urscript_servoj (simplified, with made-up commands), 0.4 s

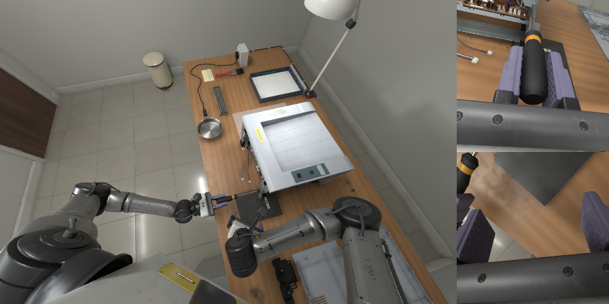R joints 61 14 -119 139 24 -110 130, 233 -41 195, 47 -1 -88, -2 -100 0, 94. L joints 7 47 -77 111 -114 -31 -39, 277 76 128, 63 -78 -1, -78 -63 7, 24. Torso joints 460. Base. Head 24 66. Camera 214 24 826, 37 17 -91, 41 -91 0
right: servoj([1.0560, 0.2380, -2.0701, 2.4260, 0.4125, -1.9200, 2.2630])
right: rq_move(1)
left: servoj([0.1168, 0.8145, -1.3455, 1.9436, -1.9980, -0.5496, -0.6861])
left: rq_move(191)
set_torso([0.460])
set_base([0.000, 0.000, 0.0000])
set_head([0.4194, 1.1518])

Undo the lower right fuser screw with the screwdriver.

left: servoj([-0.0169, 0.7866, -1.1644, 1.9443, -2.1720, -0.4537, -1.4813])
left: rq_move(254)
set_base([0.000, 0.000, -0.0003])
set_head([0.4176, 1.1514])
